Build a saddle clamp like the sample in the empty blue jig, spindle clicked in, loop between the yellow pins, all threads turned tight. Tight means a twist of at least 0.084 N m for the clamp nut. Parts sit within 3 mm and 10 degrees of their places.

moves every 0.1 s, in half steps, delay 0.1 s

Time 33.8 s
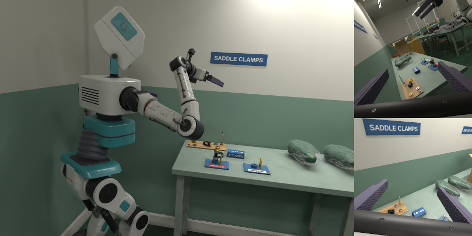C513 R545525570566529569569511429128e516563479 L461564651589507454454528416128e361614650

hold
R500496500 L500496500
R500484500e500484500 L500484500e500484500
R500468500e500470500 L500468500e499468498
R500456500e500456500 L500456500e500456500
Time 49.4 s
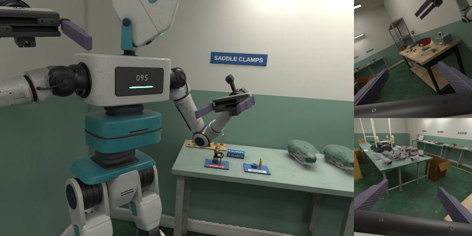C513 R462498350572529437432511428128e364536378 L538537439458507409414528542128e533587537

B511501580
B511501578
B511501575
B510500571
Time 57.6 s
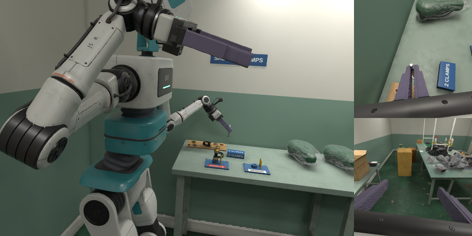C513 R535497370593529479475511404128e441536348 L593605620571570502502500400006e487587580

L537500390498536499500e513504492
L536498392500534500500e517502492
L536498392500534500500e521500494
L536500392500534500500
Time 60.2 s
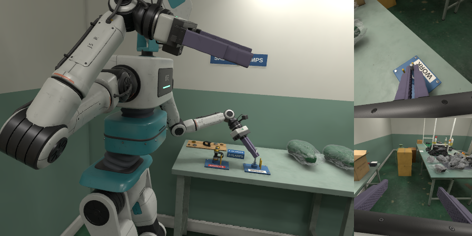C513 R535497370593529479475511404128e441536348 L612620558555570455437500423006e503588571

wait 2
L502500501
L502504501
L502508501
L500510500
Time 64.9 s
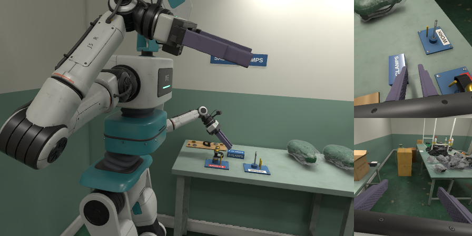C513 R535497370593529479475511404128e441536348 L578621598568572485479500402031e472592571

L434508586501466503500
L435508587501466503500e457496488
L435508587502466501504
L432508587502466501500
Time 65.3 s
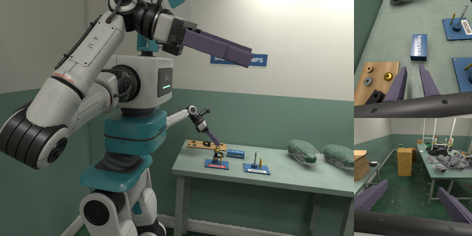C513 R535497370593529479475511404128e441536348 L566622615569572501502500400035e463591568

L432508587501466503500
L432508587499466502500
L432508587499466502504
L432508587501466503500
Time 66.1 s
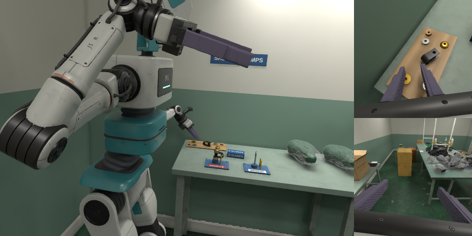C513 R535497370593529479475511404128e441536348 L537627651559574533550500413039e458590566

L489524517499490502500
L498516503
L498506499502498501500
hold
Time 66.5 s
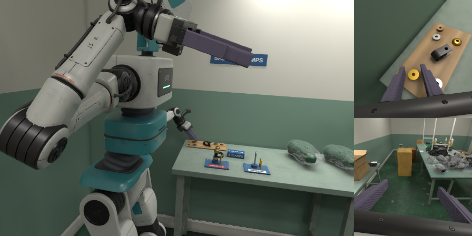C513 R535497370593529479475511404128e441536348 L536630652557574535552500415039e459591566

hold
L502508501
L499514502
L499514502
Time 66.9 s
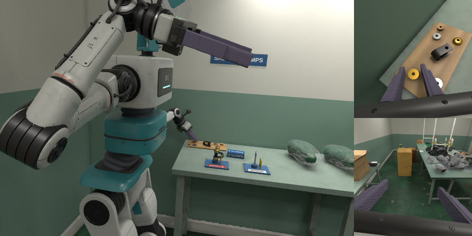C513 R535497370593529479475511404128e441536348 L536632652557574535552500415039e459591565

L500510500
L500506500
hold
hold
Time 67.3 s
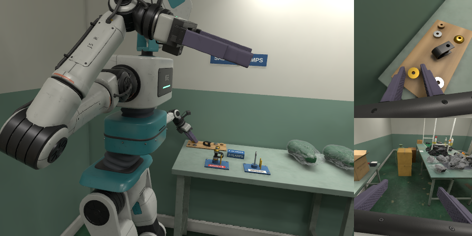C513 R535497370593529479475511404128e441536348 L536633652557574535552500415039e459591565

L500500500500500500461
hold
hold
hold
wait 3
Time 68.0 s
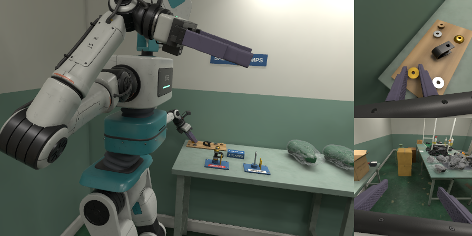C513 R535497370593529479475511404128e441536348 L536633652557574535552500415028e459591565

hold
L507480493500504500500
L516462479500508500500
L537458455500516500500
L558464431500522500500e500500500
L569472418500524500500e504502498
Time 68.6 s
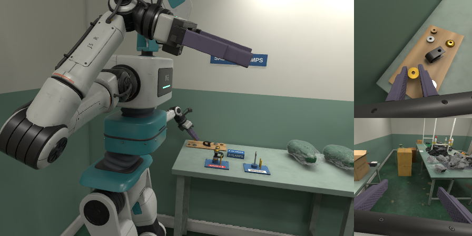C513 R535497370593529479475511404128e441536348 L544625643560574529543500410028e459591565

L569478414498526499500e511504498
L570480412498526499500e517506499
L572478413498526499500e521504502
L571480415500526500500e526504505
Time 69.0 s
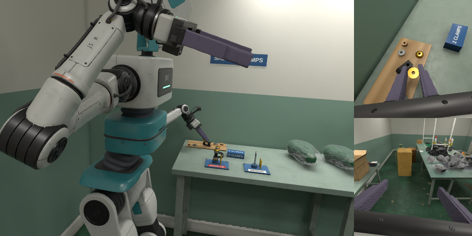C513 R535497370593529479475511404128e441536348 L557621627564574519528500404028e462592565

L570480417500526500500e529504507
L568480416498526499500e533504508
L569478414498526499500e539502509
L569480414500526500500e543502512
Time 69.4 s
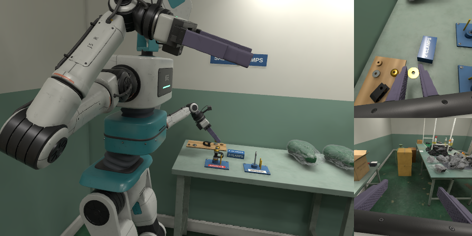C513 R535497370593529479475511404128e441536348 L573616608567574506509500400028e470593566

L569480414500526500500e547500512
L568478416498524499500e551500510
L568478416498524499500
L568480416500526500500
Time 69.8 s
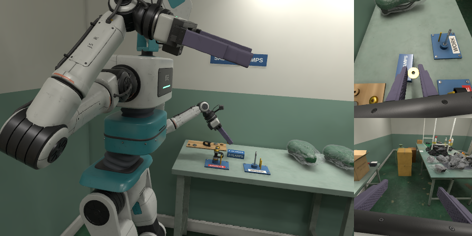C513 R535497370593529479475511404128e441536348 L588612589567574493490500401028e481593569

L568480416500526500500
L568480416498524499500
L565482416498524499500
L560486424500524500500e560486499
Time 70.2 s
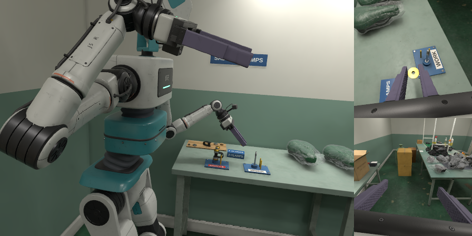C513 R535497370593529479475511404128e441536348 L603608571564574481471500404028e496591568

L552492436500520500500e552484498
L533504457498514499500e529492496
L517512478499508497500
L506512492
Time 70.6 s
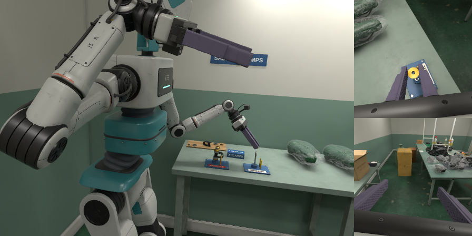C513 R535498370593529479475511404128e441536348 L613608558561574472458500409028e504589568

hold
hold
hold
L499508502
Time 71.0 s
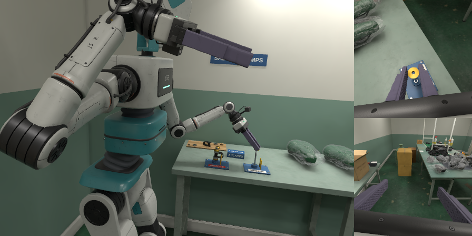C513 R535497370593529479475511404128e441536348 L613608558561574472458500409028e504589567

L500520500
L500530500
L500536500
L500546500
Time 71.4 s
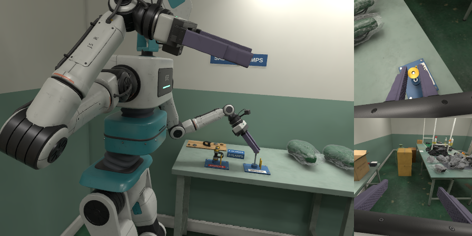C513 R535497370593529479475511404128e441536348 L613616558561574472458500409028e502590566

L500552500
L500554500
L500550500
L500536500
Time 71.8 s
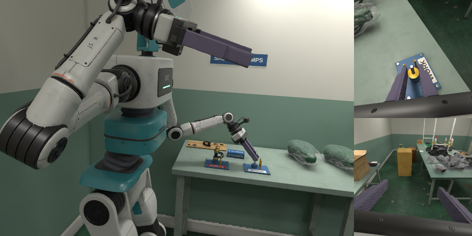C513 R535497370593529479475511404128e441536348 L613627558561574472458500409028e499592564

L500522500
L498510499
hold
hold
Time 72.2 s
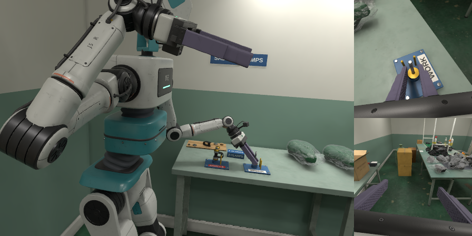C513 R535497370593529479475511404128e441536348 L613629558561574472458500409028e499592563

L499502502
L500502500499502502510
L500502500499502502507
L500502500500500500500
hold
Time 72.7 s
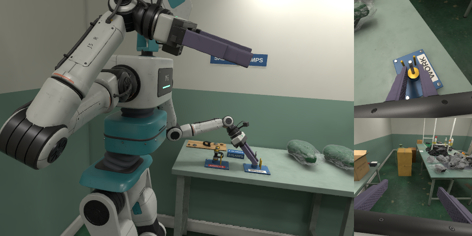C513 R535497370593529479475511404128e441536348 L613629558561574472458500409038e499592564

hold
hold
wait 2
L484482509500498500500
L468464519500496500500
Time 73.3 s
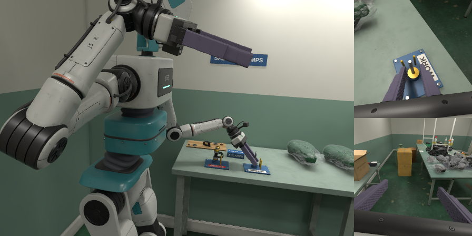C513 R535497370593529479475511404128e441536348 L611627559561574472459500409035e498592564

L451456542500492500500e457500524
L442460565500486500500
L445474586500480500500
L454490599498478499500
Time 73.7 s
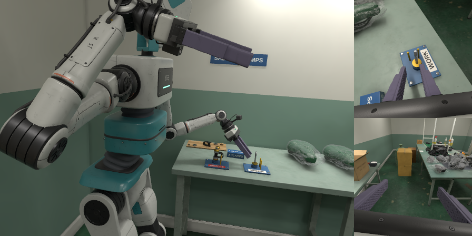C513 R535497370593529479475511404128e441536348 L600619572564574479468500405035e488592568

L460502603498478499500
L464508605500476500503
L464510608501474498500e470496516
L464510608501476498500
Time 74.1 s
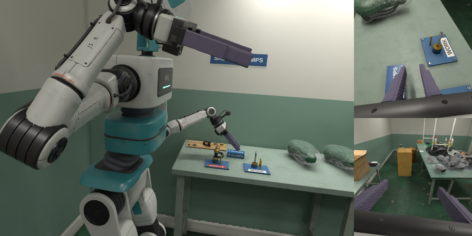C513 R535498370593529479475511404128e441536348 L592620595568573490486500401035e480592572

L462510607501476498500
L462510607501476498500
L462512607500474500500
L464510608500474500500
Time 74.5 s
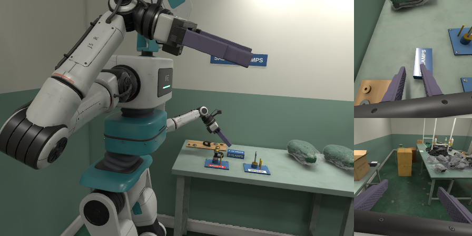C513 R535497370593529479475511404128e441536348 L584622616569572500501500400038e477590575

L462512607501474498500e494488520
L464512605503476499500
L466516595503478499500
L472522578501480498500
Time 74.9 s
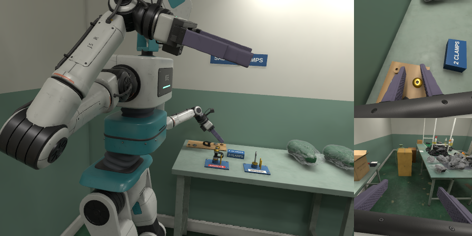C513 R535497370593529479475511404128e441536348 L576625641568572515521500402038e477588579

L484526549500486500500
L493524522502492501500
L498516506502496501500
L500506500
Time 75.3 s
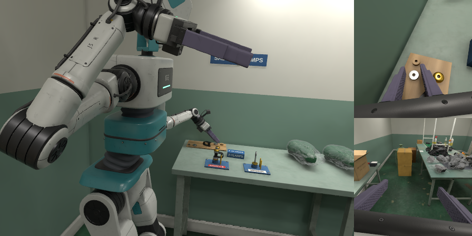C513 R535497370593529479475511404128e441536348 L573630648567571519528500404038e478588579

hold
hold
L501508498
L501514498
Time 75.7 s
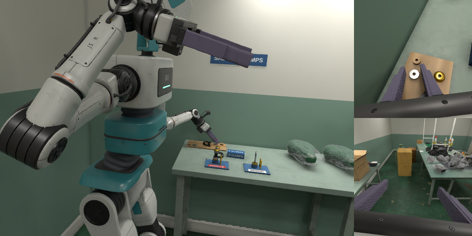C513 R535497370593529479475511404128e441536348 L573631648567571520528500404038e478588579

L500514500
L500510500
hold
hold
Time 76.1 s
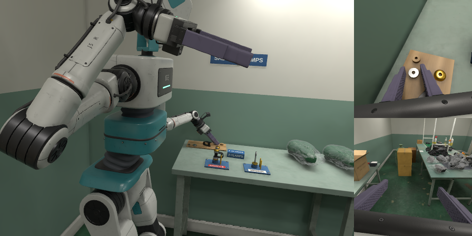C513 R535497370593529479475511404128e441536348 L573633648567571520528500404038e478588578

L502500501500500500462
hold
hold
hold
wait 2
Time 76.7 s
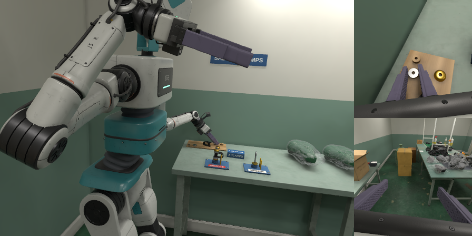C513 R535497370593529479475511404128e441536348 L574633648567572520528500404026e479588578

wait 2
L504480491500502500500
L509460475500506500500
L524454446500514500500
L535460418500520500500e494504494
L544466402500522500500e498506492
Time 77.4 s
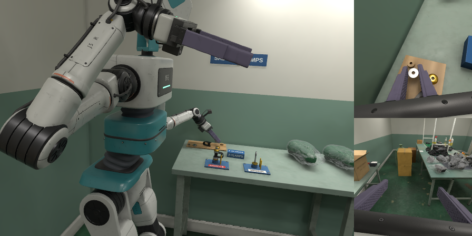C513 R535497370593529479475511404128e441536348 L578624637568572514519500402026e478589577

L546472398498524499500
L546476398498524499500
L544476397498524499500
L543474399500524500500
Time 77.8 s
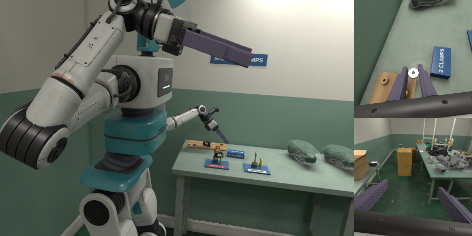C513 R535497370593529479475511404128e441536348 L587619617570571503504500400026e480591574

L545474400500524500500
L546476398498524499500e526500498
L544476397498524499500
L543474399500522500500
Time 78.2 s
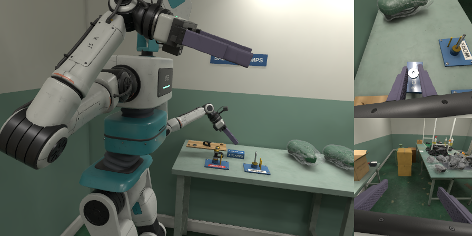C513 R535497370593529479475511404128e441536348 L597614595569571491487500401026e486591573

L545472400500522500500
L543474399498524499500
L543476403498524499500
L538482410500522500500e545492494
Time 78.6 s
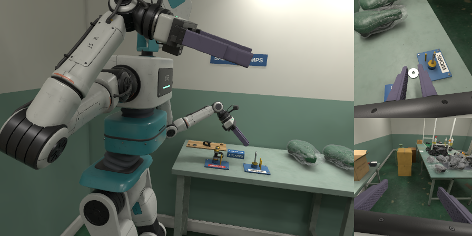C513 R535497370593529479475511404128e441536348 L607608570566571478468500405026e496590571

L533490421500518500500e538492494
L523504448498512499500
L511514473498508499500
L504510491
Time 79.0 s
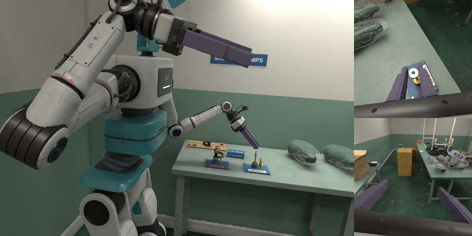C513 R535497370593529479475511404128e441536348 L613608558564571471458500409026e501589569

hold
hold
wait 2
L499510502
L499520502
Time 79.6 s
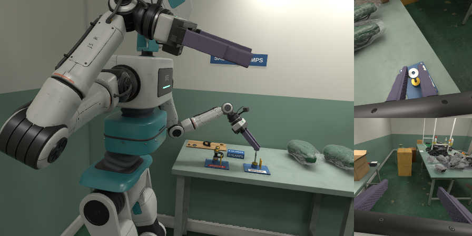C513 R535497370593529479475511404128e441536348 L613609558564571471458500409026e501590569

L500526500
L500530500
L498540499
L498548499
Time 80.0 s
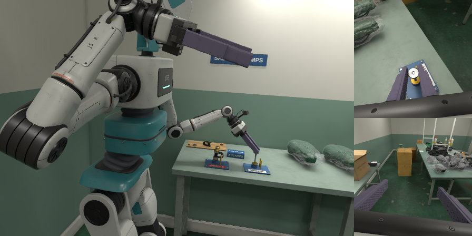C513 R535497370593529479475511404128e441536348 L613616558564571471458500409026e499591567

L500548500
L500544500
L500532500
L500520500
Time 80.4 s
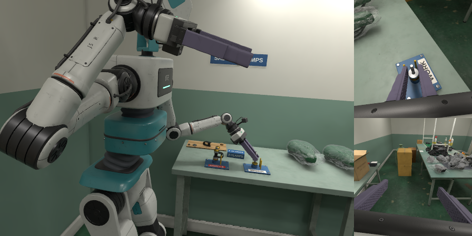C513 R535497370593529479475511404128e441536348 L613625558564571470458500409026e497592565

hold
hold
hold
L500500500500500500510
L500500500500500500507
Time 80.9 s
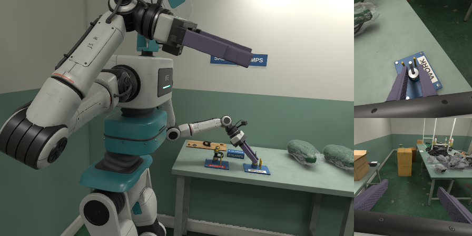C513 R535497370593529479475511404128e441536348 L613626558564571471458500409026e497592565

hold
hold
hold
hold
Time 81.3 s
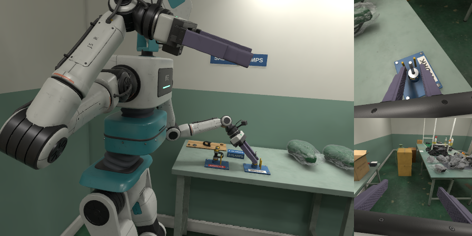C513 R535497370593529479475511404128e441536348 L613626558564571471458500409033e497592565

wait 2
L482490509501502503500
L461482522501502506500
L445478543503502509500
L436480561507504514500e473484552
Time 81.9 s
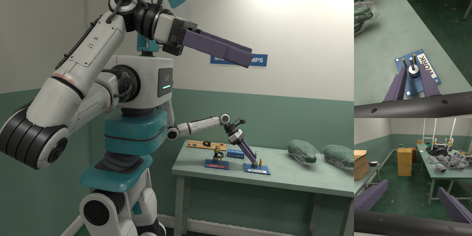C513 R535497370593529479475511404128e441536348 L607624561561573471457500410033e493592569

L436486578509508518500
L441494588512508522500
L445498593512508525500
L445502593512508525503
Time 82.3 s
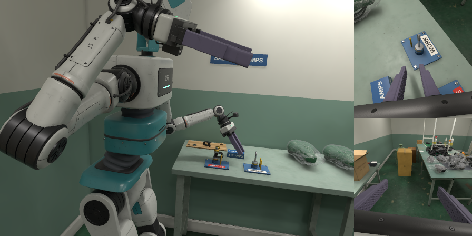C513 R535497370593529479475511404128e441536348 L594621579549583474453500412033e490585582

L445502593513508523500
L447502594513508523500
L447502594515508524500
L447502594515506524500
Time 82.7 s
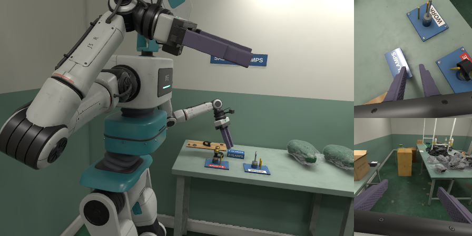C513 R535497370593529479475511404128e441536348 L582622600532593480448500415035e491577593

L445502593516506523500
L444502592514508522500e497456541
L442504594514508522500
L444506592516506520500
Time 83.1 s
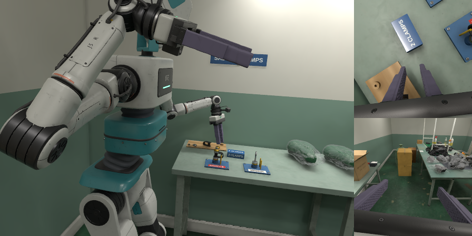C513 R535497370593529479475511404128e441536348 L568622623513599490442499418036e491568601

L449512581514506519500
L458516566513506516500
L475520541509504511500
L489522517506502506500
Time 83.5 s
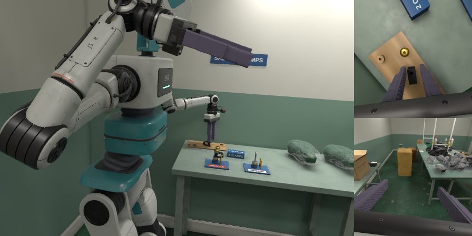C513 R535497370593529479475511404128e441536348 L559625636502600498439500421036e491563605

L498514503
hold
hold
L500512500
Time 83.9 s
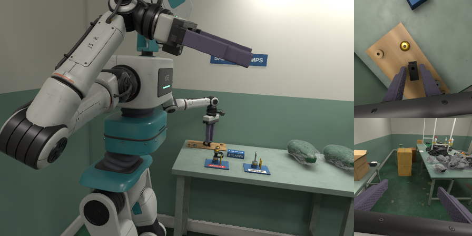C513 R535497370593529479475511404128e441536348 L559627637500600500439500421036e491563605

L500524500
L501526498
L503520499
L500512500
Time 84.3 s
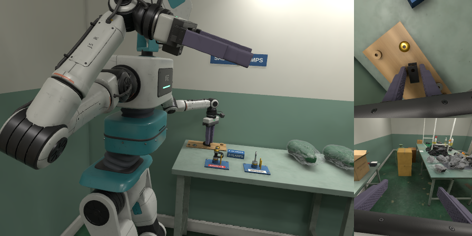C513 R535497370593529479475511404128e441536348 L559632637500600500439500421036e492565604

hold
L500500500
L500500500500500500464
hold
hold
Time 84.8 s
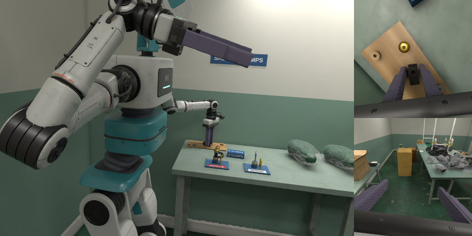C513 R535497370593529479475511404128e441536348 L559633637500600500439500421036e492565603

hold
hold
hold
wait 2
L502474497500502500500
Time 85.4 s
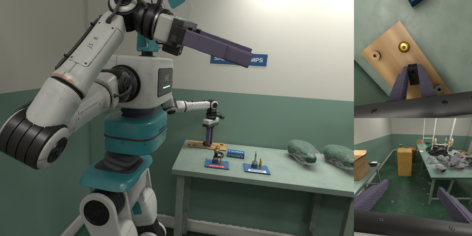C513 R535497370593529479475511404128e441536348 L559633637500600500439500421023e492565603

L507450490500510500500
L525440466500534500500
L541442438500560500500e518476512
L553454420500578500500e527474511
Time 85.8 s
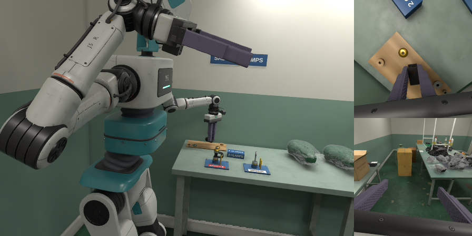C513 R535497370593529479475511404128e441536348 L564621630500600500421500438023e493561606

L557470411499586502500
L561478408499590502500
L563480410498590499500
L562480407498588499500
